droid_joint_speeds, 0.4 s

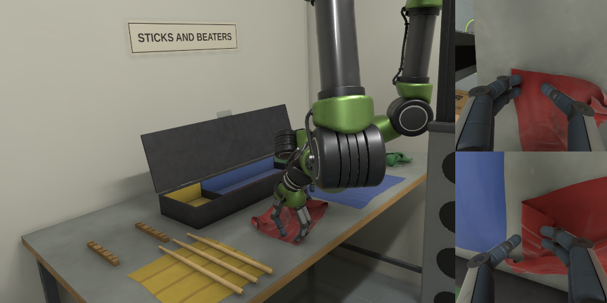R joints -34 -3 87 -51 -108 -72, 391 -151 848, 1 -27 -96, -16 95 -27, 32, tips 0 -25 145, 12 24 147, -12 24 147. L joints -47 -25 105 -37 -60 -113, 294 79 817, 0 0 -100, 99 13 0, 31, tips 0 25 146, 12 -23 147, -12 -23 147. Torso joints 750. Base. Camera -289 822 1295, 72 -65 -24, -68 -73 -8

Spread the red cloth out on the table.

[-0.01, 0.05, -0.10, 0.01, -0.13, 0.16, 0.75, 0.000, 0.000, 0.000, 0.000, 0.000, 0.000, 0.000, 0.000, 0.000, 0.00, 0.00, -0.01, 0.00, 0.01, 0.00, 0.75, 0.000, 0.000, 0.000, 0.000, 0.000, 0.000, 0.000, 0.000, 0.000, 0.000, 0.000, 0.000, 0.000]
